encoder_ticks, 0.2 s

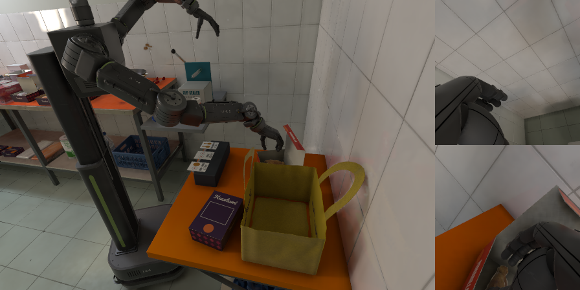R joints 53 26 -63 50 29 -45 50, 687 -265 82, 4 -1 -100, 97 -25 5, 36, tips 12 15 105, 18 64 105, 3 63 106, -10 64 102, -23 66 92. L joints 135 45 -117 111 88 -69 65, 522 163 481, 0 0 -100, -100 0 0, 81, tips 13 10 103, 18 -89 104, 3 -90 105, -11 -90 102, -24 -88 86. Torso joints 882. Base. Camera 357 -1030 622, 12 84 -53, 98 -19 -8
2655,2344,1333,2615,2378,1531,2615,36,12,15,105,18,64,105,3,63,106,-10,64,102,-23,66,92,3589,2558,721,3314,3049,1268,2793,81,13,10,103,18,-89,104,3,-90,105,-11,-90,102,-24,-88,86,882,0,0,2048

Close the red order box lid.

2654,2342,1332,2610,2375,1534,2617,36,13,15,105,18,64,105,4,64,105,-10,64,102,-23,66,92,3587,2558,720,3311,3049,1269,2791,81,13,10,103,18,-89,104,3,-90,105,-11,-90,102,-24,-88,86,882,0,0,2048
